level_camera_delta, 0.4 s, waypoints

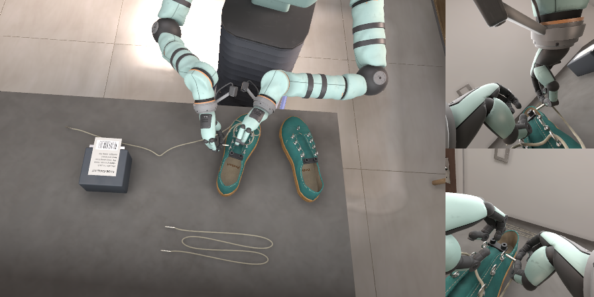R 51 929 396, 44 86 -25, -29 -12 -95, 0, tips 14 31 90, 16 43 92, 5 38 54. L 97 905 396, -36 77 -52, 31 63 72, 6, tips 15 -26 90, 15 -53 92, 5 -36 62. Base. Camera 1014, 6 92 39, 100 -6 0

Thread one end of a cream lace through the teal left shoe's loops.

R501500499500500500501t500504498i500497498 L500500500500500500501t500500500i500500500m500500500 B500500500
